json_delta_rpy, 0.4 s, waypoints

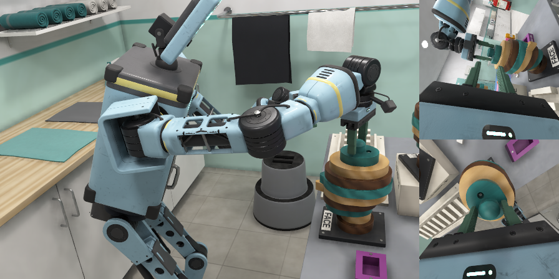R 620 -207 263, 1 0 -100, -62 -78 0, 53. L 531 -22 275, 32 -95 0, 0 0 -100, 37. Base. Camera 340 -1202 765, -11 90 -42, 99 7 -10

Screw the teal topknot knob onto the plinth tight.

{"right": {"position": {"x": 0.3, "y": -0.5, "z": -0.3}, "rotation": {"roll": 0.0, "pitch": 0.1, "yaw": 51.2}}, "left": {"position": {"x": -0.2, "y": 0.0, "z": -0.2}}}
